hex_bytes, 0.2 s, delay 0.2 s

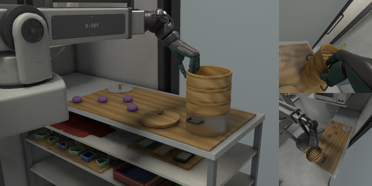R 176 311 1167, 3 100 -3, 97 -4 -25, 4, tips 17 37 122, 23 58 122, 3 53 122, -12 53 119, -27 56 107. Base. Camera 523, -1 31 95, 100 2 0

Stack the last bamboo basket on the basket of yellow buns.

800800800800800800B8A7F77D38027F982E80180C84F7FB80083D80080181F801800800800
